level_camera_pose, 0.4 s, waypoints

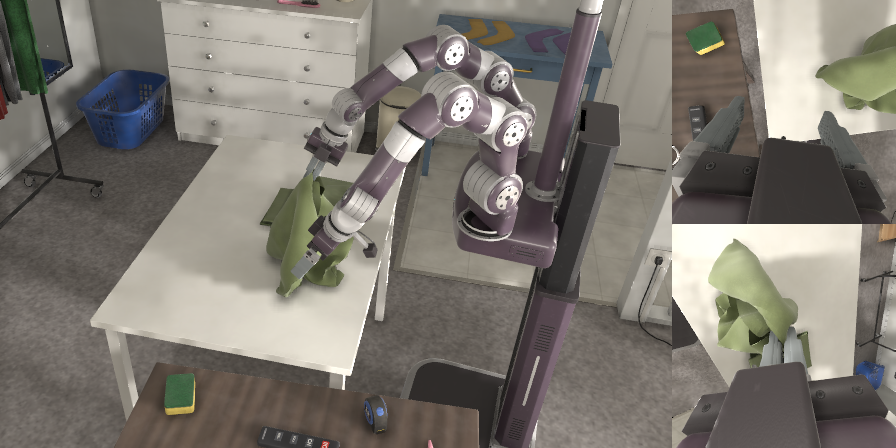R -33 924 1476, -40 92 3, -89 -39 23, 7. L -26 966 1188, -45 86 24, 47 0 88, 94. Base. Camera 1264, 2 59 81, 100 -3 0
R492731619460592503411461523007 L494741547455586524547500588094 B500500500

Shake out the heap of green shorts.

R487713619449586500416451523004 L494742547
